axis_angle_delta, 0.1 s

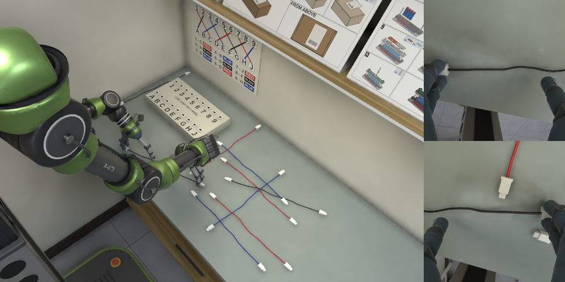R 491 -17 36, -5 13 -99, 32 -94 -14, 122, tips 0 -70 146, 12 69 147, -12 69 147. L 420 190 35, 5 -13 -99, 32 -94 14, 122, tips 0 70 145, 12 -69 147, -12 -69 147. Base. Camera 10 -735 1218, 43 49 -76, 76 -65 0

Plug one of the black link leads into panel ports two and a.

right position: 0.0 0.0 0.0; thumb: 0.0 0.0 0.0; index: 0.0 -0.1 0.1; middle: 0.0 0.1 0.1
left position: -0.2 0.9 1.5; rotation: -0.92 -0.37 -0.14 0.4; gripper: 12.2; thumb: 0.0 0.0 0.0; index: 0.0 0.0 0.0; middle: 0.0 0.0 0.0
base: 0.0 0.0 0.0
